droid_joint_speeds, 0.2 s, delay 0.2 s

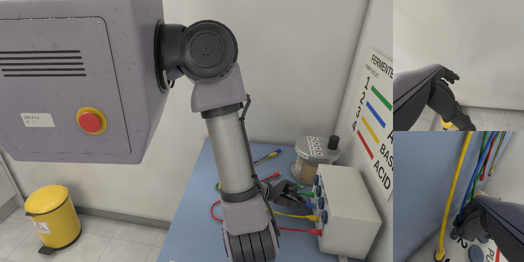R joints -28 14 86 -65 -56 19, 238 -519 44, -24 -92 -31, 94 -14 -31, 3, tips 15 40 125, 21 57 126, 5 60 125, -11 40 66, -27 38 59. L joints 24 -13 105 -25 -89 16, 569 237 288, 7 -3 -100, -92 -38 -5, 96, tips 15 12 123, 26 -105 124, 5 -106 125, -16 -106 122, -40 -102 103. Torso joints 573. Base. Camera -419 -249 713, 86 10 -50, 9 -100 -4

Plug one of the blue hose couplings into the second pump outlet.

[-0.04, 0.11, 0.03, 0.10, 0.00, 0.01, 1.00, 0.000, 0.026, -0.013, -0.001, -0.013, -0.008, 0.000, -0.015, -0.007, 0.000, 0.000, -0.005, 0.000, 0.000, 0.000, -0.01, -0.02, 0.00, -0.02, 0.00, 0.00, 0.00, 0.000, 0.000, 0.000, 0.000, 0.000, 0.000, 0.000, 0.000, 0.000, 0.000, 0.000, 0.000, 0.000, 0.000, 0.000, 0.000, 0.000, 0.001, 0.00]
